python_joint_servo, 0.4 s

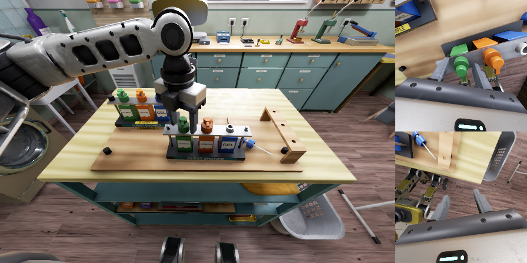R joints 117 74 -85 110 -71 115 10, 350 -349 244, 0 0 -100, 51 -86 0, 56. L joints 95 28 -81 107 98 -99 -126, 388 69 145, 0 0 -100, -44 -90 0, 56. Torso joints 382. Base. Head 5 46. Camera 120 7 396, 69 6 -72, 8 -100 0
right.servo_j([2.036, 1.284, -1.488, 1.913, -1.247, 2.011, 0.172])
right.gripper.move(0.056)
left.servo_j([1.664, 0.490, -1.415, 1.874, 1.710, -1.735, -2.196])
left.gripper.move(0.056)
torso.move(0.382)
base.move(0.000, 0.000, 0.000)
head.move(0.082, 0.800)

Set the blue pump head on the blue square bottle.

right.servo_j([2.010, 1.262, -1.495, 1.910, -1.236, 1.984, 0.175])
right.gripper.move(0.044)
left.servo_j([1.695, 0.486, -1.391, 1.855, 1.747, -1.768, -2.190])
